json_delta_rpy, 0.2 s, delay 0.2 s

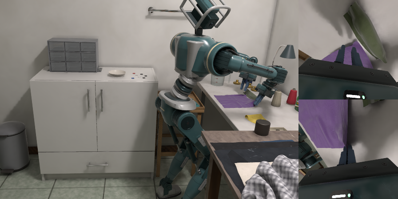R 452 -105 790, -42 13 -90, 86 -27 -44, 2. L 523 112 815, -21 1 -98, 34 -94 -8, 20. Base. Camera -842 -1400 1416, 36 87 -35, 93 -37 4

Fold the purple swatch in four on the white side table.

{"right": {"grip": 0.00}, "left": {"position": {"x": -1.1, "y": 0.3, "z": -1.1}, "rotation": {"roll": 0.0, "pitch": -1.6, "yaw": 7.6}}}
